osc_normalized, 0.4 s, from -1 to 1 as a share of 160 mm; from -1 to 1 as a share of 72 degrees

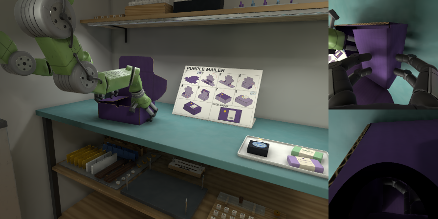R 532 -165 8, 47 -2 -88, -8 99 -6, 4, tips 20 -16 131, 18 4 126, -18 4 130, -18 -17 130. L 491 39 79, 15 -58 -80, -4 81 -59, 47, tips 18 32 130, 18 -31 130, -18 -33 131, -18 32 131. Base. Camera -308 -733 320, 84 47 -25, 50 -87 3

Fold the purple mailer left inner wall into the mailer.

[0.000, 0.000, 0.000, 0.000, 0.000, 0.000, 1.00, 0.000, 0.000, 0.000, 0.000, 0.000, 0.000, 0.000, 0.000, 0.000, 0.000, 0.000, 0.000, 0.013, -0.003, -0.043, 0.132, -0.057, 0.018, 0.23, 0.000, 0.000, 0.000, 0.000, -0.007, 0.001, 0.000, 0.009, -0.002, 0.000, 0.000, 0.000, 0.000, 0.000, 0.000]
